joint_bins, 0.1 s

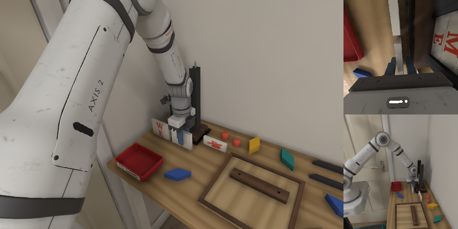R joints -13 48 98 0 34 -71, 604 128 38, 0 0 -100, 99 -10 0, 26. Torso joints 536. Base. Camera 113 -180 526, 68 49 -54, 54 -84 -8

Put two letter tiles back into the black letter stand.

128 128 128 128 128 128 4 128 128 128 128
